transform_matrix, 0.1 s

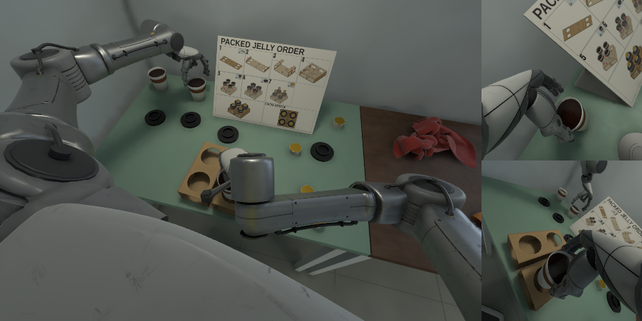R 346 191 139, 0 0 -100, 71 70 0, 68, tips 12 8 134, 26 92 136, 7 92 136, -11 46 61. L 707 564 111, 0 0 -100, -96 27 0, 88, tips 10 1 134, 26 -103 136, 7 -103 135, -11 -43 71. Base. Head 28 57. Camera 117 37 667, 48 26 -84, 47 -88 0
right matrix: -0.705 0.710 -0.004 0.346 0.710 0.705 0.003 0.191 0.005 -0.001 -1.000 0.139; gripper: 0.068; thumb: 0.012 0.008 0.134; index: 0.026 0.092 0.136; middle: 0.007 0.092 0.136; ring: -0.011 0.046 0.061
left matrix: -0.270 -0.963 0.000 0.707 -0.963 0.270 0.002 0.564 -0.002 0.000 -1.000 0.111; gripper: 0.088; thumb: 0.010 0.001 0.134; index: 0.026 -0.103 0.136; middle: 0.007 -0.103 0.135; ring: -0.011 -0.043 0.071
base: 0.000 0.000 0.000
head: 0.494 0.995

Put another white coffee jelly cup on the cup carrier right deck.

right matrix: -0.705 0.709 -0.006 0.346 0.709 0.705 0.003 0.191 0.007 -0.002 -1.000 0.139; gripper: 0.053; thumb: 0.012 0.017 0.134; index: 0.025 0.088 0.135; middle: 0.007 0.088 0.135
left index: 0.025 -0.103 0.136
